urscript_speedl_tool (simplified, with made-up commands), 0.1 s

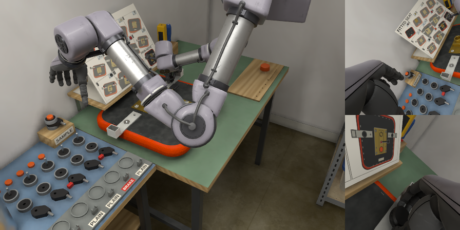R -36 814 1321, -1 100 -1, 34 1 94, 31, tips 14 23 124, 22 69 125, 5 68 125, -12 43 56, -28 40 50. L -276 488 740, -8 100 -5, 51 0 -86, 96, tips 15 12 123, 26 -105 124, 5 -106 125, -16 -106 122, -40 -102 103. Base. Camera 893, -2 62 79, 100 3 0

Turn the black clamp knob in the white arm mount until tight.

right: speedl(in_tool([0.000, 0.000, 0.000, -0.02, 0.04, 2.16]), a=5)
right: rq_move(212)
right: set_thumb([0.000, 0.000, 0.000])
right: set_index([0.000, 0.000, 0.000])
right: set_middle([0.000, 0.000, 0.000])
right: set_ring([0.000, 0.000, 0.000])
right: set_little([0.000, 0.000, 0.000])
left: speedl(in_tool([0.000, 0.000, 0.000, 0.00, 0.00, 0.00]), a=5)
left: rq_move(0)
left: set_thumb([0.000, 0.000, 0.000])
left: set_index([0.000, 0.000, 0.000])
left: set_middle([0.000, 0.000, 0.000])
left: set_ring([0.000, 0.000, 0.000])
left: set_little([0.000, 0.000, 0.000])
set_base([0.000, 0.000, 0.00])
